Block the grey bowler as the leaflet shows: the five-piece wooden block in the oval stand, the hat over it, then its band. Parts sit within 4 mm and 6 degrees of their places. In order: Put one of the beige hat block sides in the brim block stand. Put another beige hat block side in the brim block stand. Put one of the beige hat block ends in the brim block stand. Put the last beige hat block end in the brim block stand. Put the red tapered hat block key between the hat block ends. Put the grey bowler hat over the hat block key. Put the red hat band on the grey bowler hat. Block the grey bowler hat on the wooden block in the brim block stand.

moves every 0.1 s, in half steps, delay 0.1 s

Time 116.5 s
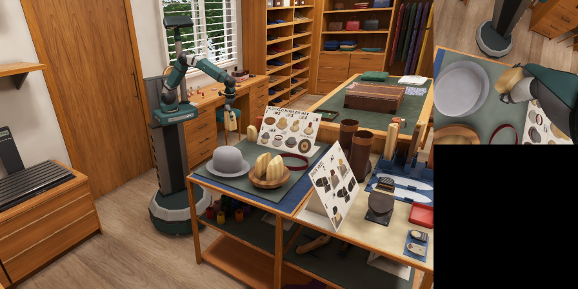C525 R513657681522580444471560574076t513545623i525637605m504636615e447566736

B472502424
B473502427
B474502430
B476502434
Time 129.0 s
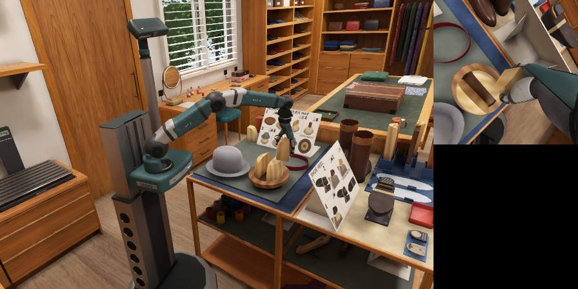C525 R575663595446580528570561463076t513545623i525637605m504637615e495592565

R504502528500558500500
R504502528500558500500
R504502528500558500500
R504504528500560500500
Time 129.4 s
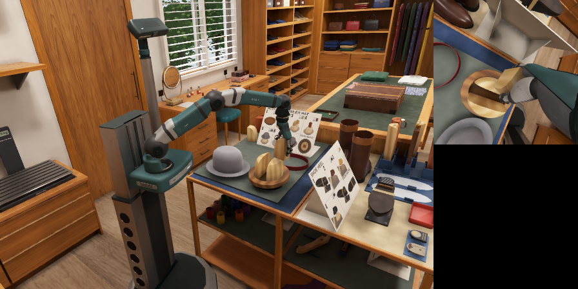C525 R577664603466580550544560434076t513545623i525637605m504637615e494592567

R502504530500560500500
R501502531500558500500
R501502531500558500500
R502502530500558500500
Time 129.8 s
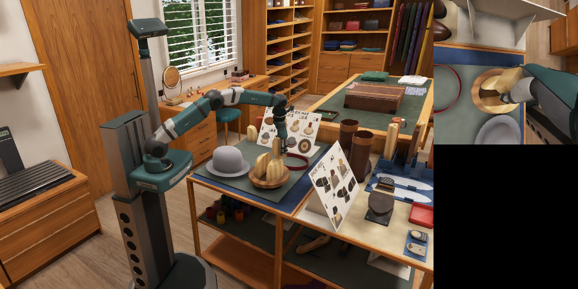C525 R578665609490580559512560421076t513545623i525637605m504637615e493592570

R501502531499558501500
R502502532499558501500
R502502532499560499500
R502502532499558499500
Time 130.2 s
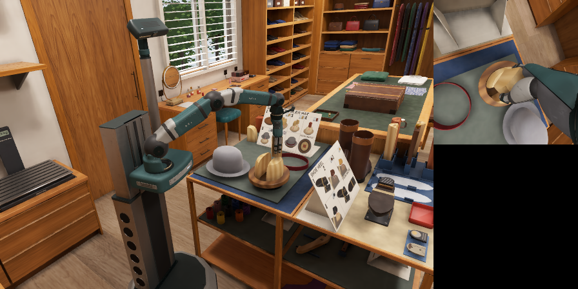C525 R580665616516580557477560423076t513545623i525637605m504636615e493594575

R501502531500554500500
R502502527500546500500
R502502521500534500500
R500500514500522500500
